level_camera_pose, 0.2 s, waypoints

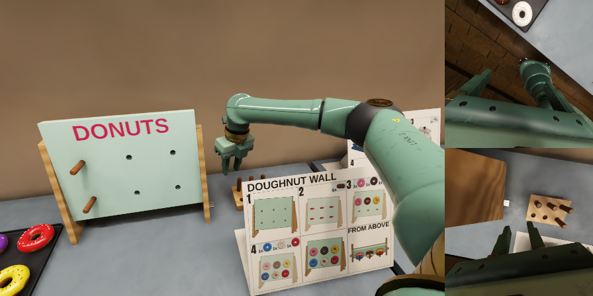R 27 448 505, -10 100 0, 84 8 54, 34. L -416 307 -23, 0 100 0, 83 0 56, 110. Base. Head -34 36. Camera 627, 0 59 81, 100 0 0
R507612376490600500584508554034 L396577244500600500583500556110 B500500500 E500500

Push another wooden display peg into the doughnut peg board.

R512618385500600494579504561034
